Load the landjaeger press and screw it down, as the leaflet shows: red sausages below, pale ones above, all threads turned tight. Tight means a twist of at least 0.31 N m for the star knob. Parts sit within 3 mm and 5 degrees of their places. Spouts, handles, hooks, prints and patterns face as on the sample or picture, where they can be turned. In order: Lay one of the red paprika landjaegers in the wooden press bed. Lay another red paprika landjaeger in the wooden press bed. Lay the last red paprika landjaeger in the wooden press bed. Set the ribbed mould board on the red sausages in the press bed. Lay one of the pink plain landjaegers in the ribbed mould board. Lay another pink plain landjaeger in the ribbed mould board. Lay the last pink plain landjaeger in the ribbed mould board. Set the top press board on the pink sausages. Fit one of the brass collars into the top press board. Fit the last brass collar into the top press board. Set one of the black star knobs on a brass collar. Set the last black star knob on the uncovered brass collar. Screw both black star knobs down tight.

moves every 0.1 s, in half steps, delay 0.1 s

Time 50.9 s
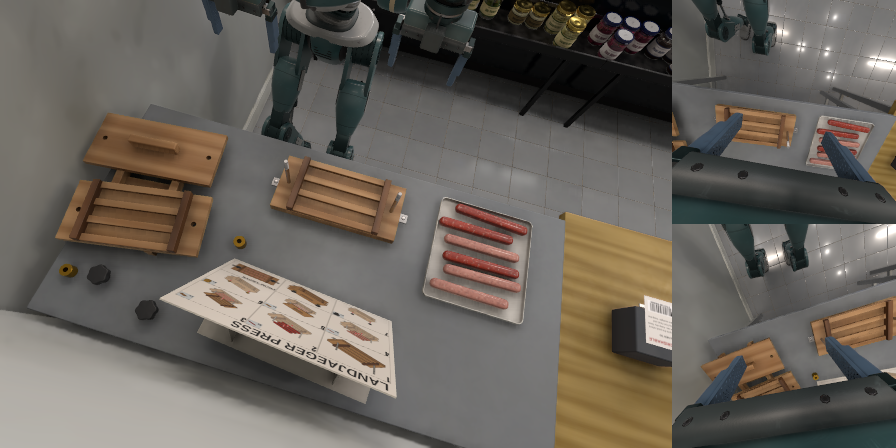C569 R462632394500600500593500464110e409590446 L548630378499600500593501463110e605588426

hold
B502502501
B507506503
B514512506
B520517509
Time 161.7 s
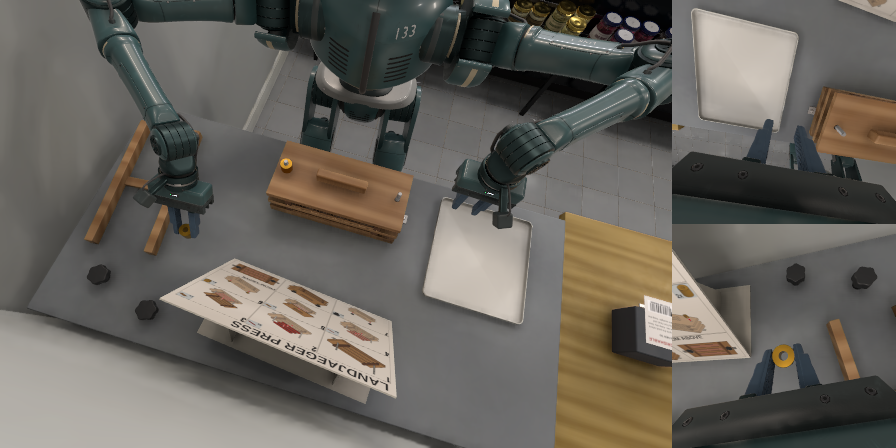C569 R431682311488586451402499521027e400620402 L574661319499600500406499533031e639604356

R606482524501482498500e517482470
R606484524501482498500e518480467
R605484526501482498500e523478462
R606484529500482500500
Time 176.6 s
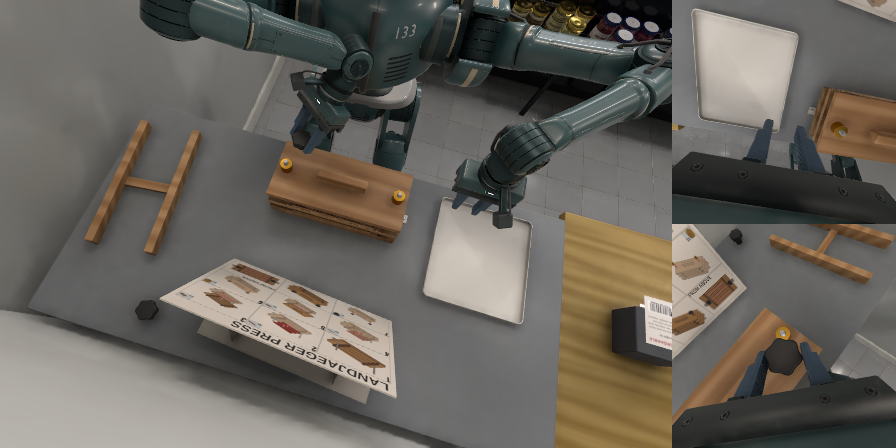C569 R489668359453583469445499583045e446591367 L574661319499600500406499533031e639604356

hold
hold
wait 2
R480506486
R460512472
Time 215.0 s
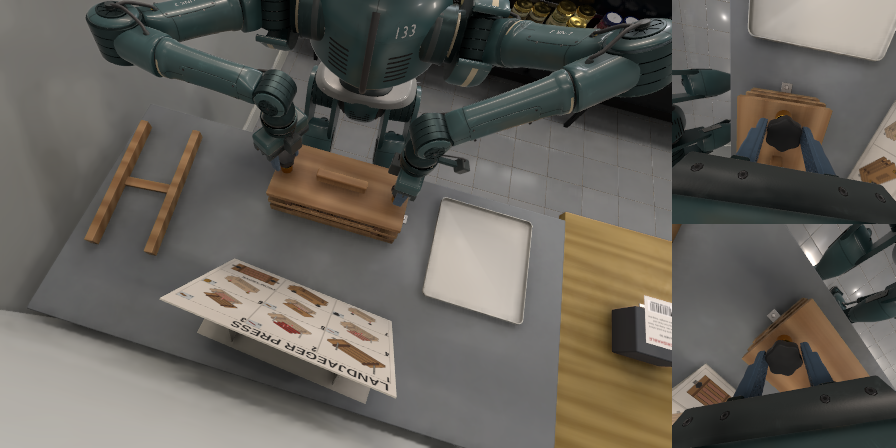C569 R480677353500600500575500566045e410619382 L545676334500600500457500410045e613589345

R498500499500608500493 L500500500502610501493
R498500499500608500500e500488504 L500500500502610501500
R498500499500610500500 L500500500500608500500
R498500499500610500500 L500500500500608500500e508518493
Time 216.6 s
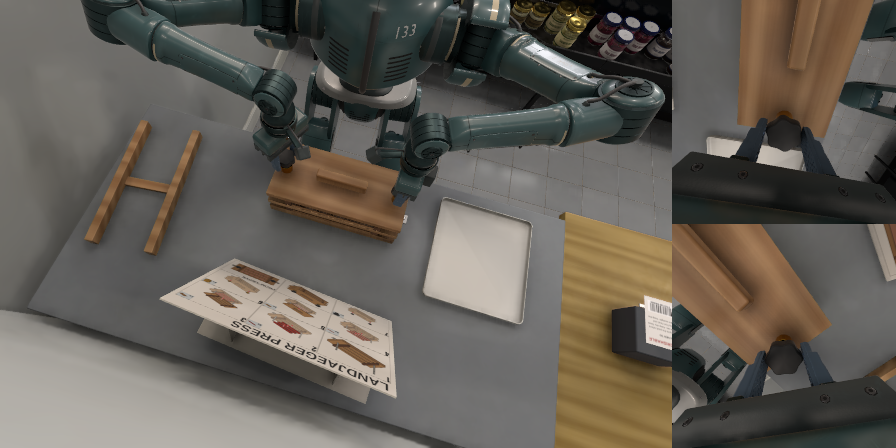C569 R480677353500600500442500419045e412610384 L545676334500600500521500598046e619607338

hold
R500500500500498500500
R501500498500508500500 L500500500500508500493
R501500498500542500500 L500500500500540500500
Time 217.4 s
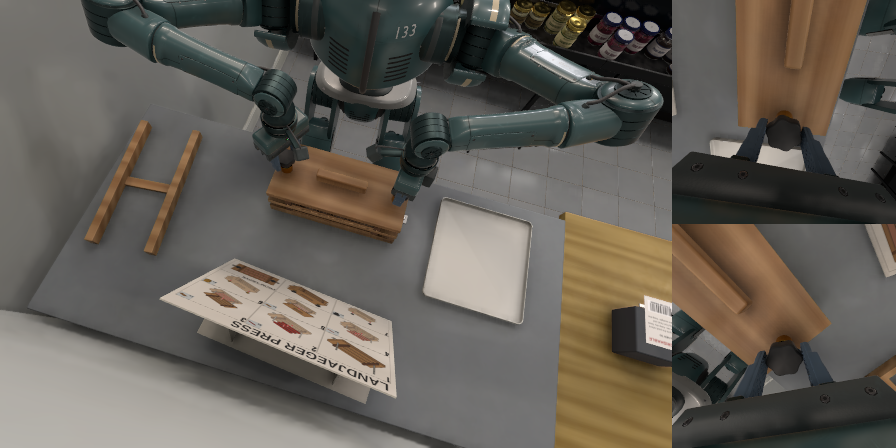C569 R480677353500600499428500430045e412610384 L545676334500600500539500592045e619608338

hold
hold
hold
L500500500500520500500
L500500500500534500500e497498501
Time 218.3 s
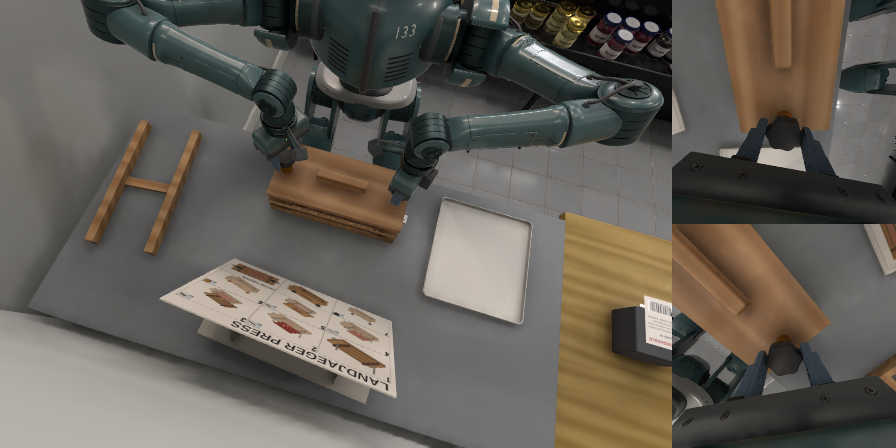C569 R480677353501600499427500431045e412609384 L545676334500600500553500585045e619608338

hold
hold
hold
hold
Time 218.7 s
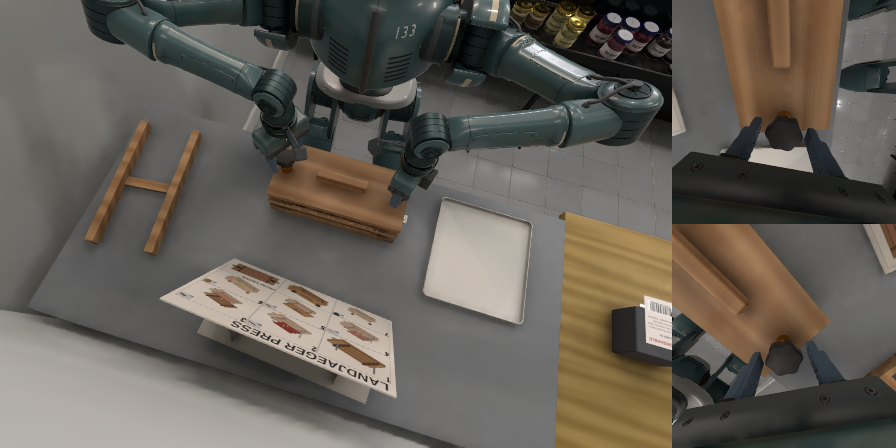C569 R480677353501600499427500432060e412609384 L545676334500600500554500584060e619608338

hold
R500474500 L500474500
R496446503 L504446500
R481428511 L520426501
R465422523 L539422501
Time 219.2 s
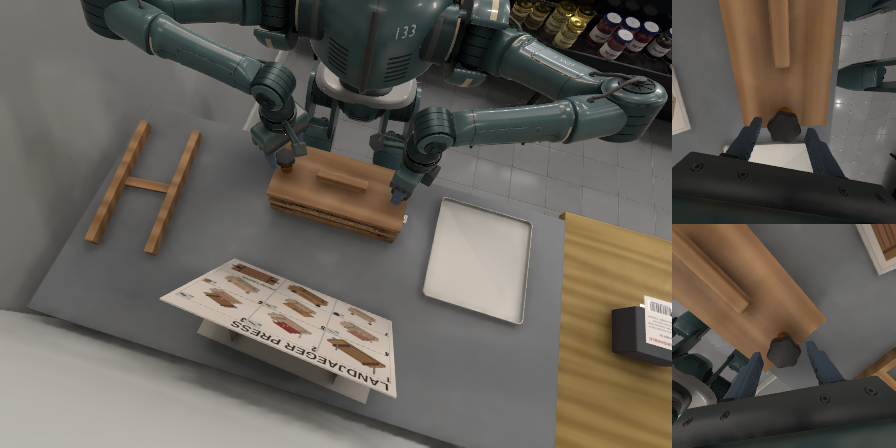C569 R480671353501600499427500432060e412607386 L546670334500600500554500584060e620606339

R450430531 L560430500
R442444537 L569444500
R450458531 L560460500
R464472525 L542472500e531502528
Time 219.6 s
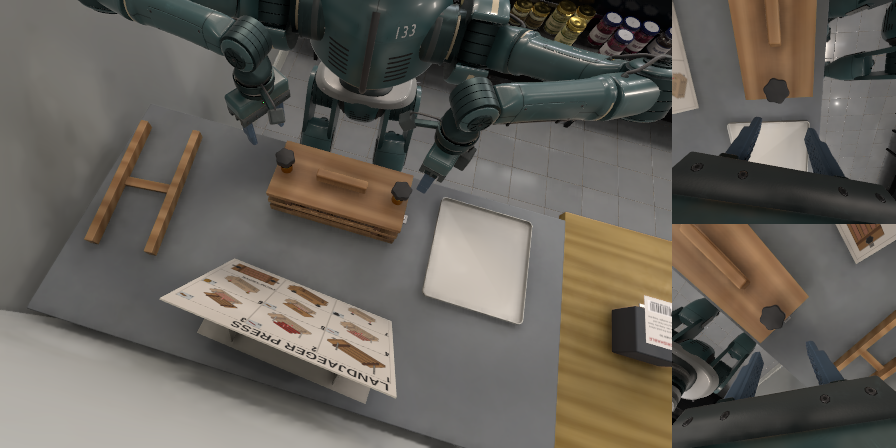C569 R470656359501600499426500432060e405606399 L557655334500600500554500584060e631605348

R481486513e493498523 L522486500e514496518
hold
hold
hold
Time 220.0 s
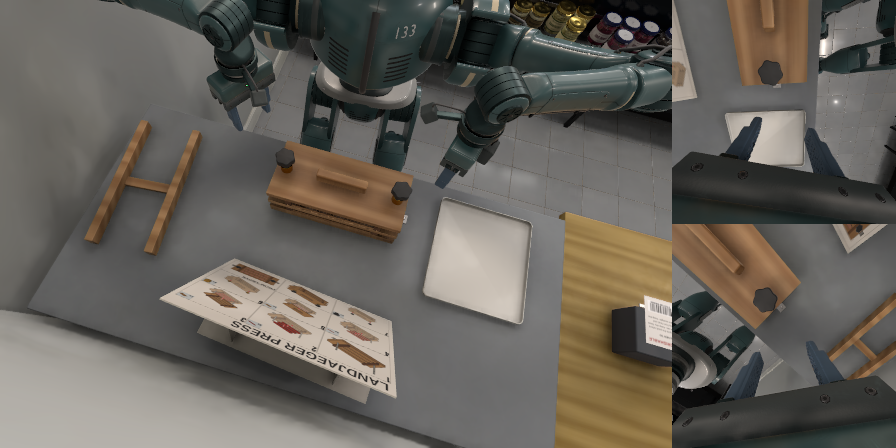C569 R464651362501600499426500432060e402607406 L563651334500600500554500584060e636605352

hold
hold
hold
hold
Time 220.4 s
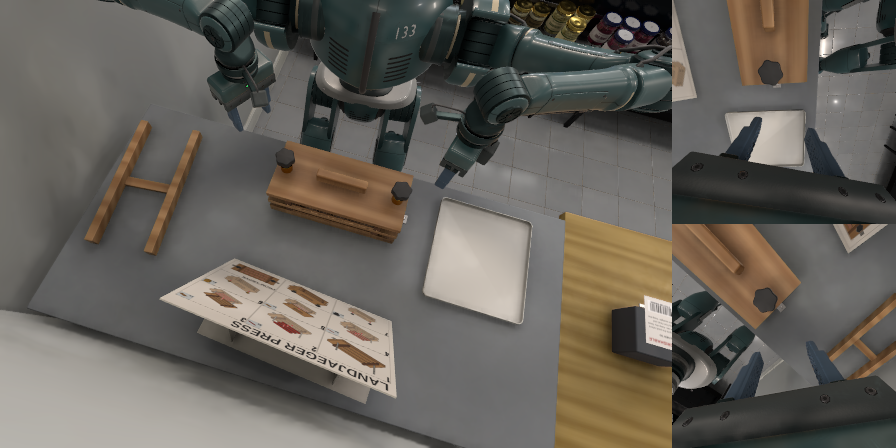C569 R465652362501600499426500432060e403607405 L563651334500600500554500584060e636605352

hold
hold
hold
hold
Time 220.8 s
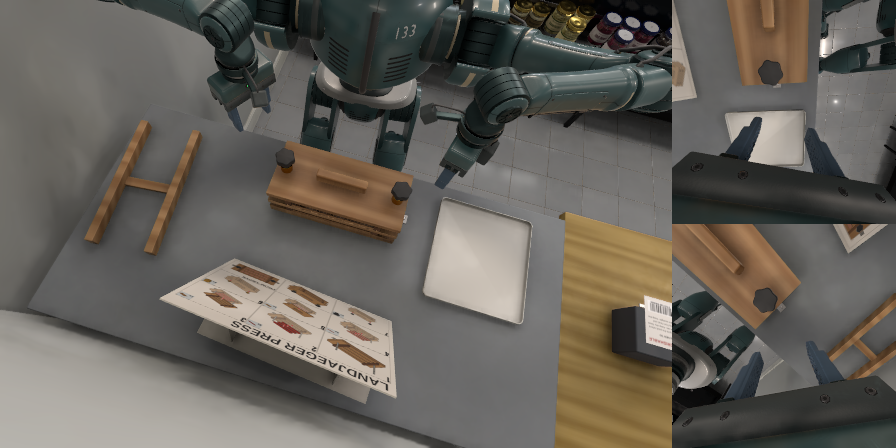C569 R465652362501600499426500432060e403607405 L563651334500600500554500584060e636605352

done
